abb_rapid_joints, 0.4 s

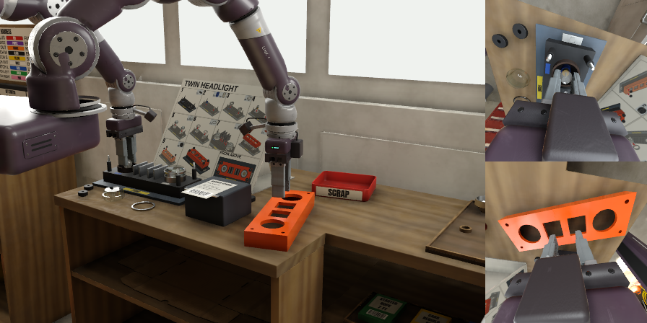R joints 39 46 31 74 0 29 46, 403 -470 85, 0 0 -100, -100 -9 0, 36. L joints -18 56 26 61 0 37 100, 526 37 71, 1 0 -100, 99 -14 1, 23. Torso joints 851. Base. Camera -673 -852 470, 88 39 -27, 40 -92 -1
T_ROB_R: MoveAbsJ [39.4,45.6,31.1,73.7,0.0,29.2,45.6], vmax, fine, tool0;
T_ROB_R: g_MoveTo 36.4;
T_ROB_L: MoveAbsJ [-18.1,56.4,25.7,60.6,-0.1,36.6,99.8], vmax, fine, tool0;
T_ROB_L: g_MoveTo 23.2;
Set_torso [851.3];
Set_base [0.0,0.0,0.0];

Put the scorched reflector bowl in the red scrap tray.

T_ROB_R: MoveAbsJ [34.3,40.9,32.9,78.3,0.0,27.7,44.7], vmax, fine, tool0;
T_ROB_R: g_MoveTo 67.4;
T_ROB_L: MoveAbsJ [-17.9,53.1,25.6,62.6,0.0,38.1,99.7], vmax, fine, tool0;
T_ROB_L: g_MoveTo 22.2;
Set_base [-0.1,0.1,0.0];
